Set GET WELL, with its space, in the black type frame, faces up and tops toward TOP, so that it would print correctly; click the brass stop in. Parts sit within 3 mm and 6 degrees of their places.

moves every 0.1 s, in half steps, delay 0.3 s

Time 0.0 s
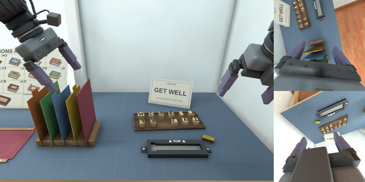C525 R566549348497589546402488518094e565490242 L453546371545589512461531413094e348466361

hold
R500496500 L500496500
R500484500e500484500 L500484500e500484500
R500468500e500466500 L500468500e500466500
R500454500e502456501 L500454500e500456500
R500450500e504456501 L500450500e499454502
R500452500e504458501 L500452500e499456502
R500462500e500462500 L500462500e500462500
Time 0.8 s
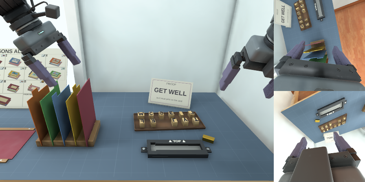C525 R566544347497589546402488518094e565486242 L453541371545589512461531413094e348462361

R500464500e500462500 L500464500e500464500
R500462500e500462500 L500462500e500462500
R500462500e498462499 L502462501e500462500
R500464500e498462499 L500464500e500462500
R500468500e497464500 L500468500e501464498
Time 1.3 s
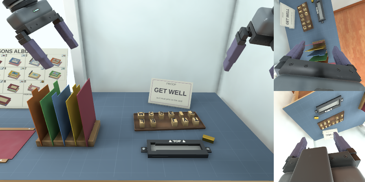C525 R566531348497589546402488518094e565475242 L452528371545589512461531413094e348451361

R500480500e493474499 L500480500e501474498
R500494500e496488499
hold
hold
hold
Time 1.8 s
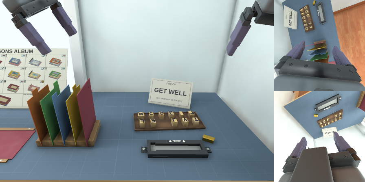C525 R566524347497589546402488518094e565465242 L453521371545589512461531413094e348441361

hold
R500500500 B503499502
B510496506
B521492512
B532487519
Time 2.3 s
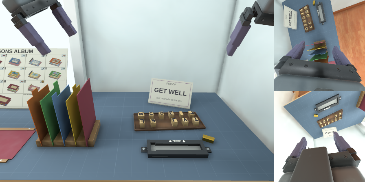C525 R566524348497589546402488518094e565465242 L452521371545589512461531413094e348441361

B542484525
B550481529
B556480532
B559479535
B560478536
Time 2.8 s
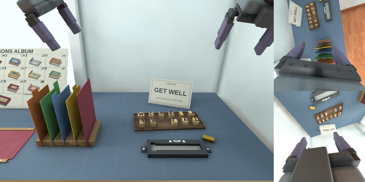C525 R568524371494589546401488511094e572465262 L453521387544589515467531411094e349441368

B559478535
B555480532
B550482529
B542484525
B533487520
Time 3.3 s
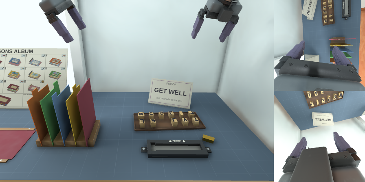C525 R566524419488589545401488498094e585465310 L450521419542588521479531407094e350441386

B523491514
B512495508
hold
hold
hold
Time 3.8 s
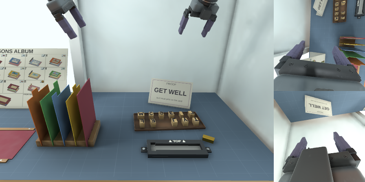C525 R562524447485589544401488490094e589465344 L446521438540589524487531406094e349441399

hold
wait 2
E504508
E515529
E526553
E532564
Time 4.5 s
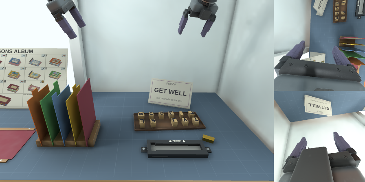C525 R562524447485589543401488490094e590465345 L446521438540589524487531406094e349441399

E526553
hold
hold
hold
hold
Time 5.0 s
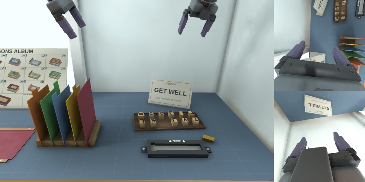C525 R562524447485589543401488490094e590465345 L446521438540589524487531406094e349441399

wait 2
R499502498500502500460
R495518494495512498460
R488538486488524499460
R480560478479538499460
R475580468471552501466
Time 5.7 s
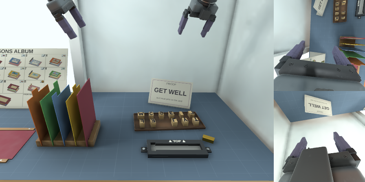C525 R562524447486589543401488492094e589465345 L446521438540589524487531406094e349441399

R471590463469558504500e476544541
R465594461470560506500e478540546
R463594462470560511500e487530551
R465592461471560514500e488522548
R463590462472558516500e472532529
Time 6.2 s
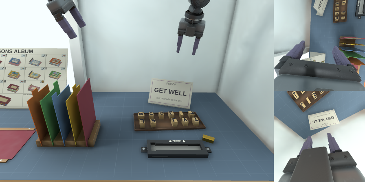C525 R555545439499597524408490537054e586473352 L446521438540589524487531406094e349441399

R459590462474558520500
R455592464477558525500
R458590465481558525500
R458588469484556526500
R459584471486552527500
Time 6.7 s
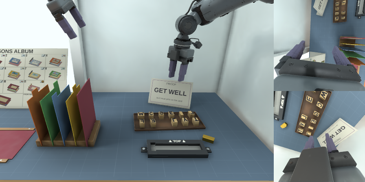C525 R545571428490600499444495583041e578482361 L446521438540589524487531406094e349441399

R464574477491544522500e450524485
R471560483496534515500
R479542490498520510500
R489526496500510504500
R496512502501504502500
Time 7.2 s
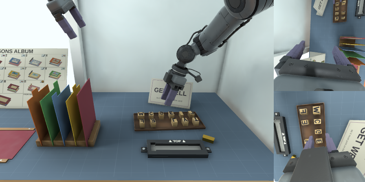C525 R534593420466594497490500600041e564491358 L446521438540589524487531406094e349441399

hold
hold
hold
hold
R499512498
R496522497
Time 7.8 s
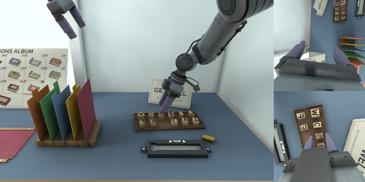C525 R532598420462593499497500600041e560493358 L446521438540589524487531406094e349441399

R490526498
R490526498500500500493
R493520499
R496512500
hold
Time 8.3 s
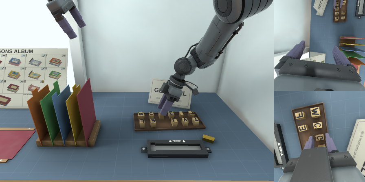C525 R530603419462593499497500600041e559493359 L446521438540589524487531406094e349441399

R500502500
R500500500500500500486
R500500500
hold
hold
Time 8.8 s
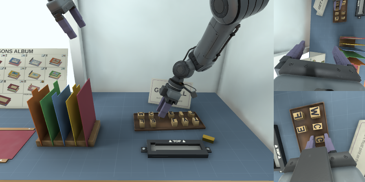C525 R529606419462593499497500600029e558494361 L446521438540589524487531406094e349441399

R500500500500500500491
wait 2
R500480500
R501460497500494500500
R508446480500472500500
R514444464500448500500e538480497
R519462453500430500500e541482515
R521484447498420501500e540484531
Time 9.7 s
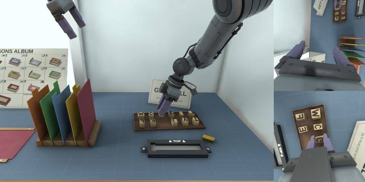C525 R529601419463593498495500600029e559493359 L446521438540589524487531406094e349441399

R523496446498416501500e536486536
R524500446498414501500e530486534
R525500447499416498500e527486527
R526500449499416498500e524486522
R528500448500416500500e521486516
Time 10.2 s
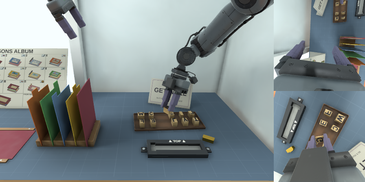C525 R535593405474593474429500570029e572487364 L446521438540589524487531406094e349441399

R527500451500416500500
R527502451500418500500
R526502454500418500500
R526500454499416498500
R527500455500416500500e525478505
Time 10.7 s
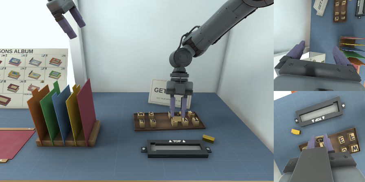C525 R542593392499593463400500505029e577484368 L446521438540589524487531406094e349441399

R526500458498418501500
R525500456500418500500
R523504462500416500500
R521506461500420500500
R517510467500430500500
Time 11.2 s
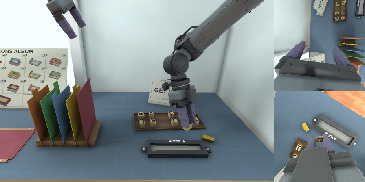C525 R550593379526592472427500431029e584478371 L446521438540589524487531406094e349441399

R514514471498444501500
R510518479499464503500
R505520488501480502500
R503514496
R499504498500498500500
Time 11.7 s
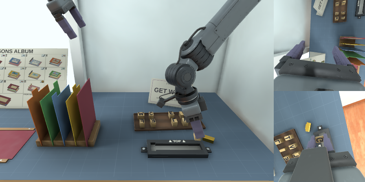C525 R555596370538592495488500401029e588473382 L446521438540589524487531406094e349441399

R500500500
hold
hold
hold
hold
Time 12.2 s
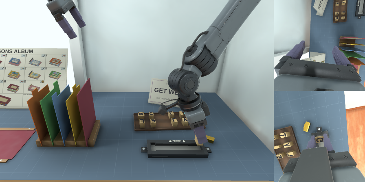C525 R556598369538593499497500400029e587474384 L446521438540589524487531406094e349441399

R499512498499500498500e489510510
R499522498e480518514
R498524501e481516512
R502520499e485512510
R505516497e488510508
R504514500e490508507
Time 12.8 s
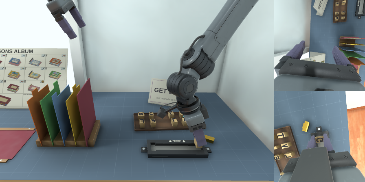C525 R556601369539592499497500400029e584476385 L446521438540589524487531406094e349441399

Re494504505
hold
hold
R501500502500500500513
hold
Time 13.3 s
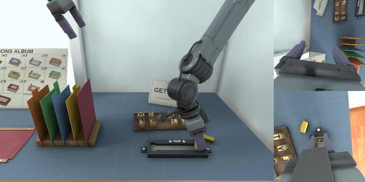C525 R556605368538592499497500400029e581479387 L446521438540589524487531406094e349441399

hold
hold
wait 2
R500482500
R494462505
R470458526500498500500
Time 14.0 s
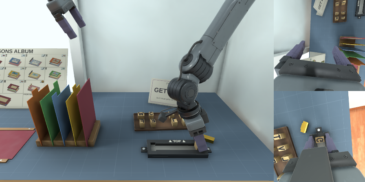C525 R557605368538592499497500400042e581479387 L446521438540589524487531406094e349441399

R445464547500494500500
R426478563500494500500
R422492568500494500500
R422498568500494500500
R423500569500494500500e454538492
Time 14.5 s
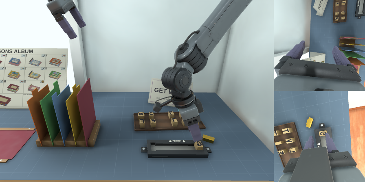C525 R550597374538592500499500400042e584476389 L446521438540589524487531406094e349441399

R423500569500494500500
R425502566500494500500
R434504561500494500500e442530527
R450508547500496500500
R469512533
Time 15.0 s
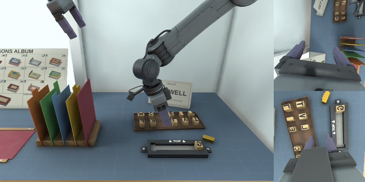C525 R529596392538593502505500400042e572486388 L446521438540589524487531406094e349441399

R487514518500498500500
R497510508
hold
hold
hold
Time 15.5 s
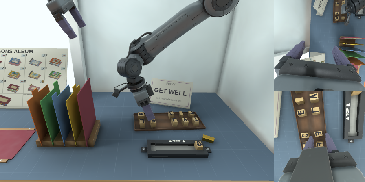C525 R517598404538593503509500400042e560491394 L446521438540589524487531406094e349441399

R500500500
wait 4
R499500498
hold
R499500498
hold
hold
R504512500
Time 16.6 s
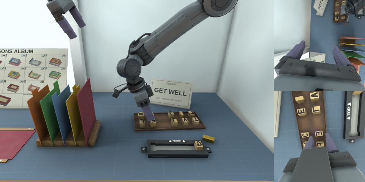C525 R517599404538593503509500400042e560491394 L446521438540589524487531406094e349441399

R508522503
R509526505501502502500
R509524505501502502493
R509520500
R504514500
R503506501
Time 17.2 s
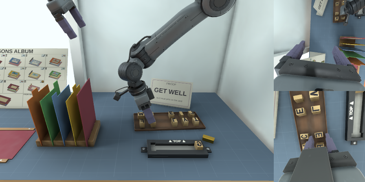C525 R518603404537593503508500400042e558491396 L446521438540589524487531406094e349441399

hold
hold
R500500500500500500486
hold
R500500500
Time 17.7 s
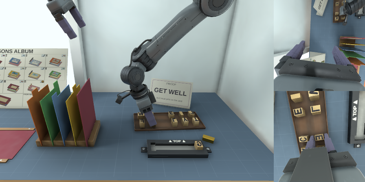C525 R519606405537593503508500400035e558491397 L446521438540589524487531406094e349441399

hold
R500500500500500500491
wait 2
R500482500
R503462496
R517448480
R531444460499504498500
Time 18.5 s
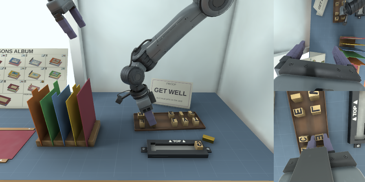C525 R519605405537593503508500400029e558491397 L446521438540589524487531406094e349441399

R547462441499506498500
R558484429500506500500
R564496422500506500500
R565500419500506500500
R561504421500506500500
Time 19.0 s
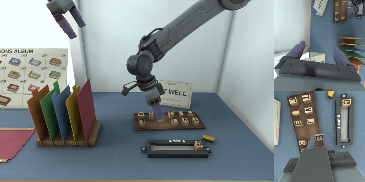C525 R527593395537593502505500400029e569487392 L446521438540589524487531406094e349441399

R558506427500508500500
R549512440498506501500
R540518454498504501500
R523520471500502500500
R511518486
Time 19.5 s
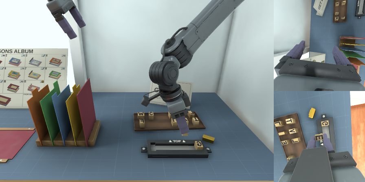C525 R544594374538593500499500400029e581478392 L446521438540589524487531406094e349441399

R503510496
hold
R500500500
hold
hold
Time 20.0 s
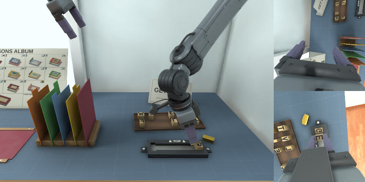C525 R549598369537593499498500400029e581478392 L446521438540589524487531406094e349441399

R501512497499502498500
R503524496e487514487
R501524497
R502520499
R503516501
R504516498
hold
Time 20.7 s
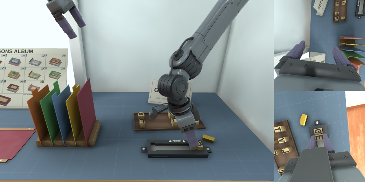C525 R549602368538592498497500400029e579480390 L446521438540589524487531406094e349441399

hold
hold
R502502499500500500513
hold
hold
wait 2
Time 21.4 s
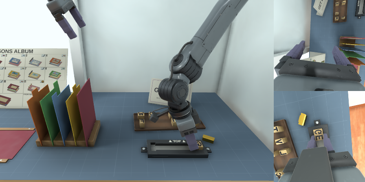C525 R550605368538592499497500400029e577481390 L446521438540589524487531406094e349441399

hold
hold
hold
R500478500500502500500
R501460502501508502500
R504460512502534508500
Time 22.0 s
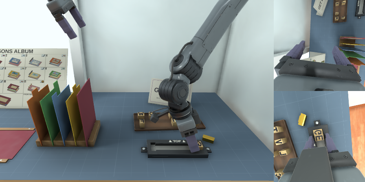C525 R550605368538592499497500400042e577481390 L446521438540589524487531406094e349441399

R504466522503562514500
R507480528506578517500
R506494530509582518500
R503500534513582518500
R504500536514582515500
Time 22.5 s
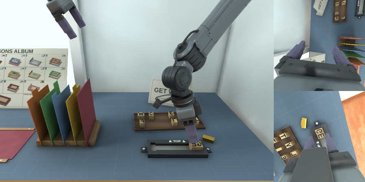C525 R550597371531595491472500404042e586474389 L446521438540589524487531406094e349441399

R507500537517582512500
R508500538521582510500
R508500538521582507500
R511500539520582504500
R511500539520582499500
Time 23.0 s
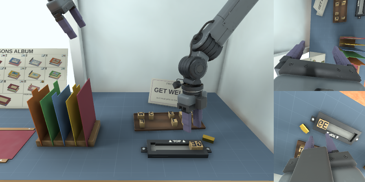C525 R552596381505599490408501460042e595464384 L446521438540589524487531406094e349441399

R513500540521582497500
R514500538521582492500
R517500539520582490500
R518498536518582487500
R520498535514582484500e481528467
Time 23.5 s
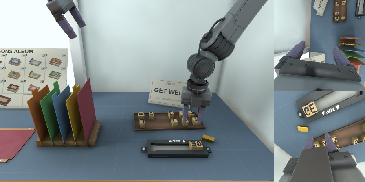C525 R555596391502600506405500530042e597462379 L446521438540589524487531406094e349441399

R519500533512580483500
R519502529509578482500
R518504527505568482500
R516508519502556486500
R513510513502538490500
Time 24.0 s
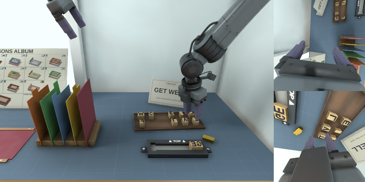C525 R560596401523597511454500589042e593468371 L446521438540589524487531406094e349441399

R510512506501522493500
R506508504
R501504502500502500500
hold
hold
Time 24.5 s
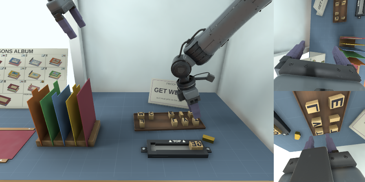C525 R564598406537593500499500600042e584478365 L446521438540589524487531406094e349441399

hold
R506510499
R513520500
R513524500
R512524501500502500493
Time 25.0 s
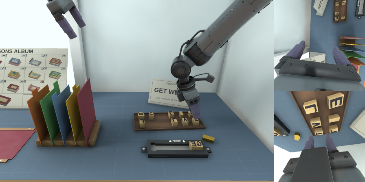C525 R564599406537593500500500600042e583478365 L446521438540589524487531406094e349441399

R509520500
R504514500
R502506499
hold
hold
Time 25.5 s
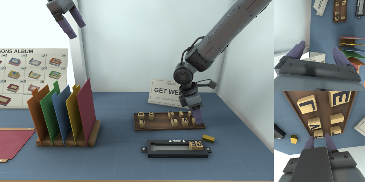C525 R567605406537593499501500600040e581480367 L446521438540589524487531406094e349441399

R500500500500500500486
hold
hold
hold
R500500500500500500491
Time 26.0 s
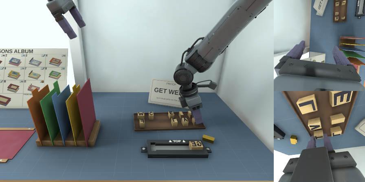C525 R567606406537593499501500600029e581481367 L446521438540589524487531406094e349441399

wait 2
R500480500
R499460498500494500500
R496446493502470499500
R488444484502446499500
R483464475499430498500
R480486472497420499500
R479496470500416500500e515480535
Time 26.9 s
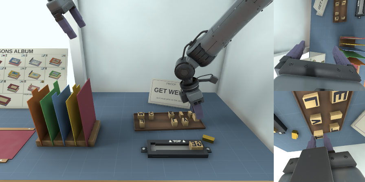C525 R567598406537593504491500600029e587475367 L446521438540589524487531406094e349441399

R479500470500414500500e505490520
R476502469500414500500
R474502470501414502500
R475500468501414502500
R476500465502416499500
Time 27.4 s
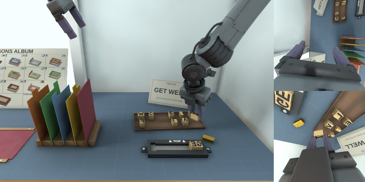C525 R561593398526593527425501566029e594466378 L446521438540589524487531406094e349441399

R472502467500416500500
R471502463500414500500
R475500463500414500500
R474500461498414501500
R474502461498416501500
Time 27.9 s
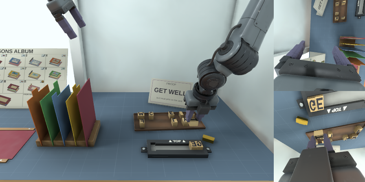C525 R554593389497593537400501491029e595465380 L446521438540589524487531406094e349441399

R475502459500416500500
R477502458500416500500
R480506459498420501500
R483512466498428501500
R486516471499442498500
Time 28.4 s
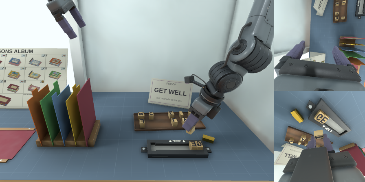C525 R547593378471593524439501421029e596463384 L446521438540589524487531406094e349441399

R490518480499462498500
R496520491500480500500
R500514496500492500500
hold
hold
